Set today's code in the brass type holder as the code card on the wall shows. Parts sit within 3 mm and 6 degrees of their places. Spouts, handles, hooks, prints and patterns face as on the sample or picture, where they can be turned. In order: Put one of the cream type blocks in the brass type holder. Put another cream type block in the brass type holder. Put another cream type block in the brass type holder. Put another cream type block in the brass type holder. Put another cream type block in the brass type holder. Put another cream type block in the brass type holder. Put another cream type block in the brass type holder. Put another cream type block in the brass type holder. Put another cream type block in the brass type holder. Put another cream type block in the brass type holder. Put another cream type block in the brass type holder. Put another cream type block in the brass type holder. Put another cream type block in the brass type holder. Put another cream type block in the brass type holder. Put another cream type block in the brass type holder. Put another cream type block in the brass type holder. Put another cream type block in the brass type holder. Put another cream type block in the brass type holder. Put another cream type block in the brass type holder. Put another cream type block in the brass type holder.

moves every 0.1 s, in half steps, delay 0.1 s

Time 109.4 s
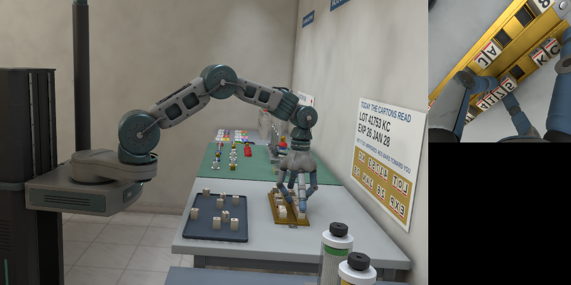C512 R568602542500600497600500494018t500482657i616500645m500518657r383500644e502513530

Rt500498500m500502500
R500494500t500496500m500504500
R500476500
R496460497500496500500i503500497r497500498
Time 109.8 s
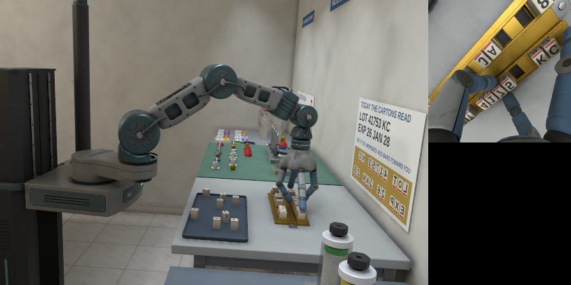C512 R568601542500600497600500494023t500479658i616500645m500521658r383500644e502513530

R478462489500480500500t500499500i505500496r495500496
R456476475500460500500i506500495r495500495
R425490458500430500500i505500496
R401496443500408500500r497500497
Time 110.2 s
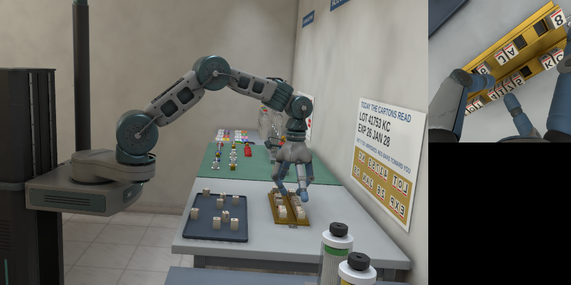C512 R564595540500600497600500509026t500478658i621500641m500523658r379500641e496507527

R389500436500396500500i502500498
R386500435501394502500
R387502436499394503500
R387504436499394503500
